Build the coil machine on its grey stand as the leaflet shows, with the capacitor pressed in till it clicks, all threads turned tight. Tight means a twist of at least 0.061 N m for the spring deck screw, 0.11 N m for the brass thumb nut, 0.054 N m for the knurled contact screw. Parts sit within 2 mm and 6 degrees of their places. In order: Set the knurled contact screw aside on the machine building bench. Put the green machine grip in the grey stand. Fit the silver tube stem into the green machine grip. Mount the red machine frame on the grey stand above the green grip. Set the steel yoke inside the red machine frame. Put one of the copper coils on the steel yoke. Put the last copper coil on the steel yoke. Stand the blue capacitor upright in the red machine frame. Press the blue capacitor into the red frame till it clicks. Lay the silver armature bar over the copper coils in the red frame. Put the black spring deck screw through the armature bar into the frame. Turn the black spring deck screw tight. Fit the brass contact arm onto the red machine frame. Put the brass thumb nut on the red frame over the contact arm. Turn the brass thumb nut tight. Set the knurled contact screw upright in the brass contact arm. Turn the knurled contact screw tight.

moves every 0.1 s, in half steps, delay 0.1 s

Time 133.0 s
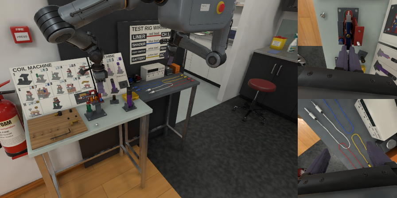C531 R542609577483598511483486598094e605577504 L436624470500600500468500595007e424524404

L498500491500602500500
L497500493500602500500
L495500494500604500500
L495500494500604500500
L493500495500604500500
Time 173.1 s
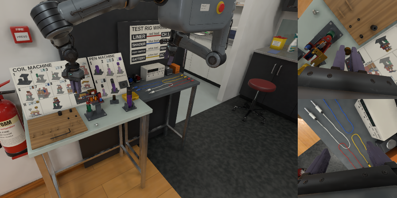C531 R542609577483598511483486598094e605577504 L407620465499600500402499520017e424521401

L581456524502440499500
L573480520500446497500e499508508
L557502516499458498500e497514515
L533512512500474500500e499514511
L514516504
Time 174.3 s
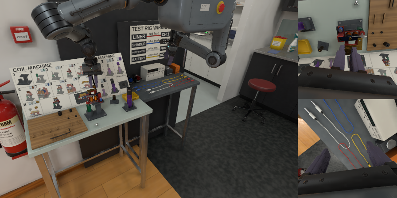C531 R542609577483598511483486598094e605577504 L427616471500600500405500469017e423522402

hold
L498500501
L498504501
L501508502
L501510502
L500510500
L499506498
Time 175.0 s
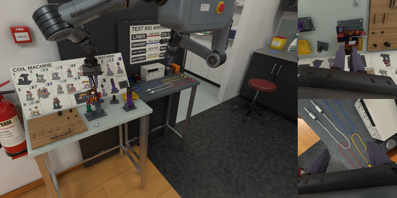C531 R542609577483598511483486598094e605577504 L427618471500600500405500469017e424523403

L500504500
L500502500
hold
hold
L500500500500544500500
L501500502500588500500
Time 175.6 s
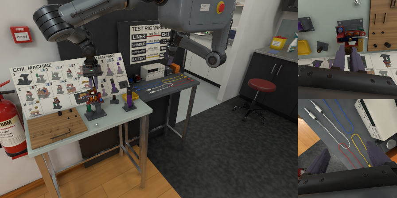C531 R542609577483598511483486598094e605577504 L427618471500600500404500474017e424524403

L501500502500600500500
L501502502500600500500
L501500502500600500500
L500500500500600500500
L500500500500600500500
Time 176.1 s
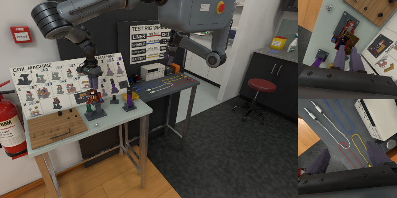C531 R542609577483598511483486598094e605577504 L427618471500600500423500564017e423522403

L500502500500600500500
L500500500500600500500
L500500500500602500500
L500500500500602500500
L500502500500600500500
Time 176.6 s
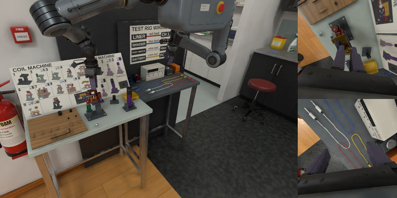C531 R542609577483598511483486598094e605577504 L427618471500600500510500599017e422520404

L500500500500600500500
L500500500500602500500
L500500500500600500500
L501502502500600500500
L501500502500602500500
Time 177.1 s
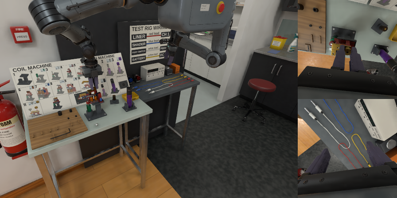C531 R542609577483598511483486598094e605577504 L427618471500600500588500548017e421519404

L501500502500602500500
L500502500500600500500
L498502501500600500500
L498500501500600500500
L500500500500600500500
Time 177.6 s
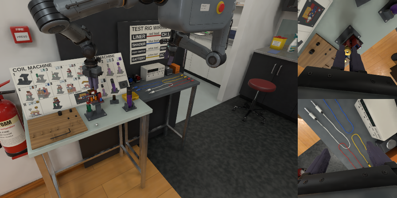C531 R542609577483598511483486598094e605577504 L427618471500600500589500454017e420518405

L500500500500602500500
L500500500500594500500
L500500500500558500500
hold
hold
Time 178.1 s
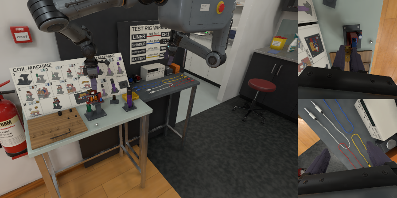C531 R542609577483598511483486598094e605577504 L427618471500600500534500406017e420517405

L500500500500500500500
hold
L500500500500500500510
L500500500500500500506
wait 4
L500500500500492500500
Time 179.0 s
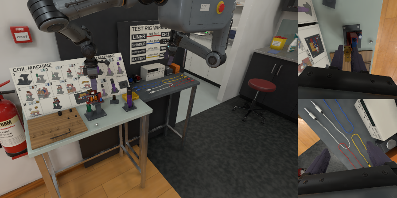C531 R542609577483598511483486598094e605577504 L427618471500600500534500406023e420517405

L500500500500456500500
L501502502500420500500
L500502500500404500500
L500500500500400500500
L500498500500398500500
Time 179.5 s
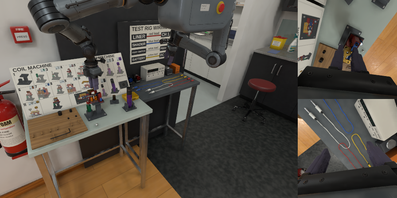C531 R542609577483598511483486598094e605577504 L427619471500600500582500443023e420517405

L500500500500398500500
L500500497500400500500
L500500500500400500500
L500500500500400500500
L500500500500400500500
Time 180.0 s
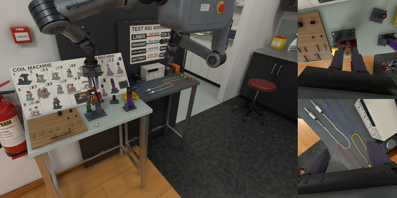C531 R542609577483598511483486598094e605577504 L427618471500600500593500536023e421518405

L500500500500400500500
L500500500500398500500
L500500500500400500500
L501500502500400500500
L501500502500398500500
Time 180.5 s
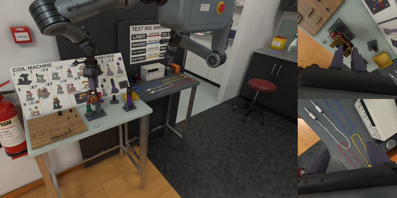C531 R542609577483598511483486598094e605577504 L427618471500600500513499599023e422520404

L500500500500400500500
L500500500500400500500
L500500500500398500500
L502500499499400498500
L500500500499400498500
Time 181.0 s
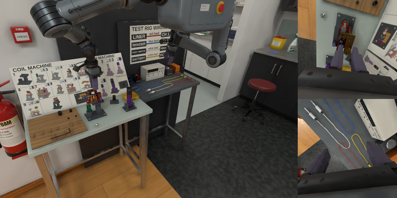C531 R542609577483598511483486598094e605577504 L427619471500600501432500573023e422521403

L498500501500400500500
L500500500500400500500
L500500500500400500500
L500500500498406501477
L500500500500442500500
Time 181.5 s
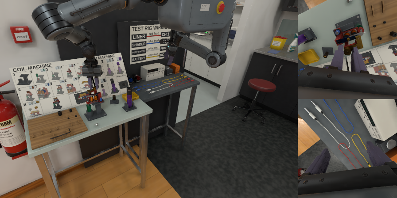C531 R542609577483598511483486598094e605577504 L427618471500600500401500485023e423523403

hold
L500500500500498500500
L500500500
hold
L500500500500508500500
L500500500500544500500
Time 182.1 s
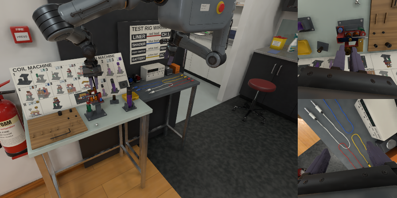C531 R542609577483598511483486598094e605577504 L427618471500600500405500469017e424523403

L500500500500582500500
L500500500500598500500
L500500500500600500500
L500500500500600500500
L500500500500600500500
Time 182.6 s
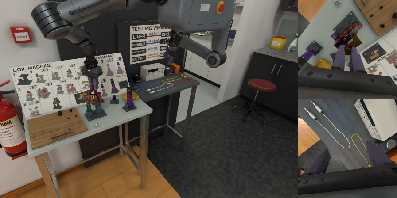C531 R542609577483598511483486598094e605577504 L427619471500600500408500539017e423522403

L500500500500600500500
L500500500500602500500
L500500500500602500500
L500500500500600500500
L500500500500600500500
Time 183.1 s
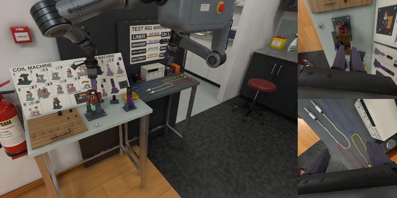C531 R542609577483598511483486598094e605577504 L427619471500600500481500598017e422520404

L500500500500600500500
L500500500500600500500
L500500500500600500500
L500500500500600500500
L500500500500600500500
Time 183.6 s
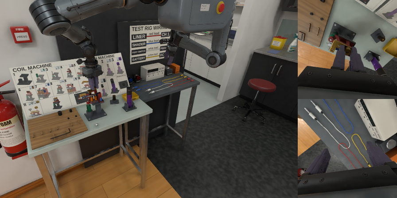C531 R542609577483598511483486598094e605577504 L427619471500600500571500571017e421519405

L498500501500602500500
L498500501500602500500
L500500500500600500500
L500500500502600499500
L500500500500602500500
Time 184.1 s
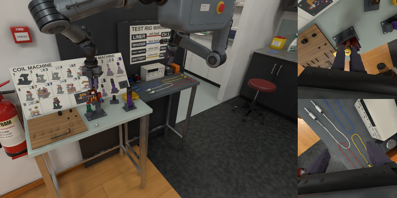C531 R542609577483598511483486598094e605577504 L427619471500600500598500482017e420518405

L500500500500600500500
L498500501500600500500
L501500502500594500500
L500500500500558500500
L500500500500520500500
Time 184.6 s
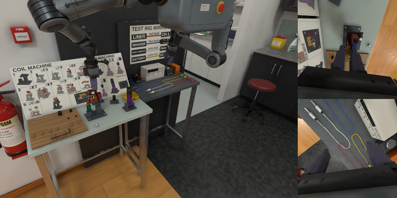C531 R542609577483598511483486598094e605577504 L427619471500600500542500409017e420517405

hold
hold
L500500500500500500510
L500500500500500500506
hold
hold
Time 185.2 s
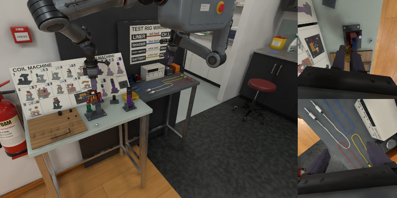C531 R542609577483598511483486598094e605577504 L427619471500600500533500406025e420517405

L500500500500492500500
L500500500500456500500
L500500500500418500500
L500500500500402500500
L500500500500400500500
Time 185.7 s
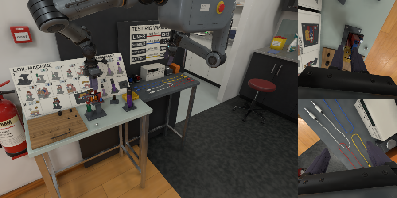C531 R542609577483598511483486598094e605577504 L427619471500600500570500428023e420517405

L500500500500400500500
L500500500500400500500
L500500500500400500500
L502500499500400500500
L500500500500398500500
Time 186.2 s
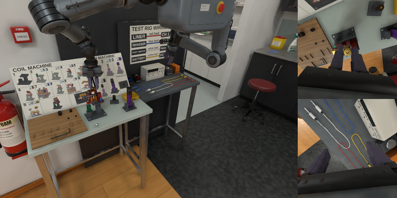C531 R542609577483598511483486598094e605577504 L427619471500600500599500517023e421518405

L500500500500398500500
L500500500500400500500
L500500500500400500500
L500500500500400500500
L501500502500400500500
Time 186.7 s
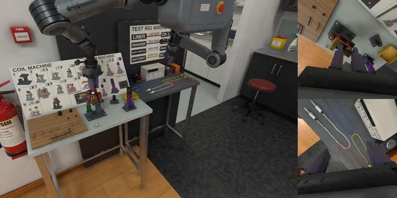C531 R542609577483598511483486598094e605577504 L427619471500600500541500591023e421519404

L501500502500400500500
L500500500500398500500
L500500500500398500500
L500500500500400500500
L500500500500400500500
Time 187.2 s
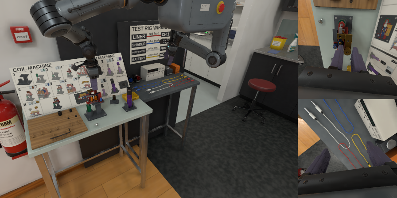C531 R542609577483598511483486598094e605577504 L427619471500600501447499585023e422520403

L500500500499400498500
L500500500499400498500
L500500500500400500500
L500500500500400500500
L500500500500406500477
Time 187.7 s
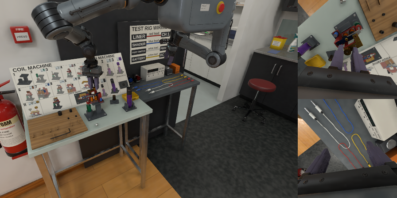C531 R542609577483598511483486598094e605577504 L427619471500600500400500504023e423522403

L498500501500442500500
L500500500500480500500
hold
hold
hold
L500500500500508500500
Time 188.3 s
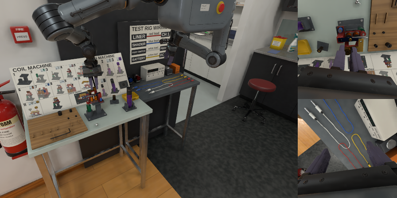C531 R542609577483598511483486598094e605577504 L427619471500600501405500469017e424523403

L500500500500544500500
L500500500500582500500
L500500500500598500500
L500500500500600500500
L500500500500600500500
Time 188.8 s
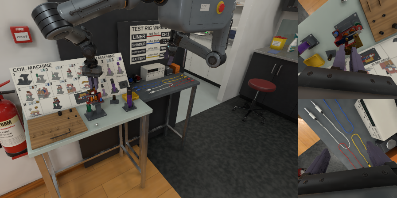C531 R542609577483598511483486598094e605577504 L427619471500600500402500521017e423522403

L500500500500600500500
L499500498500600500500
L499500498500600500500
L499500498501602502500
L499500498501602502500
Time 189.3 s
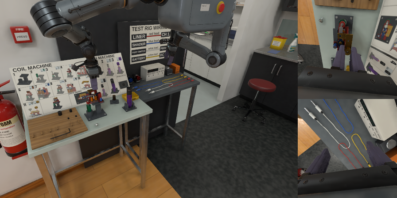C531 R542609577483598511483486598094e605577504 L427619471501600500462500593017e422520404

L500500500500600500500
L500500500500600500500
L500500500500600500500
L500500500500600500500
L500500500500602500500
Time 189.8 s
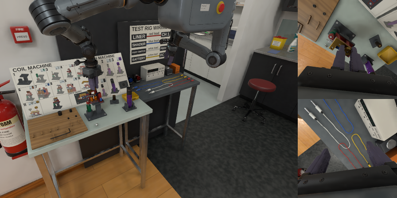C531 R542609577483598511483486598094e605577504 L427619471500600500555500583017e421519404

L500500500500600500500
L500500500500600500500
L501500502500600500500
L501500502500602500500
L500500503500602500500
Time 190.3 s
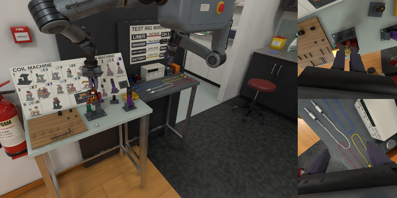C531 R542609577483598511483486598094e605577504 L427619471500600500600500501017e420518405

L500500500500600500500
L500500500500600500500
L501500502500602500500
L501500502500594500500
L501500502500556500500
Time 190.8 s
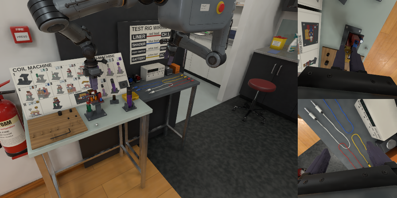C531 R542609577483598511483486598094e605577504 L427619471500600500556500417017e420517405

L500500500500518500500
hold
hold
L501500502500500500510
L501500502500500500506
hold
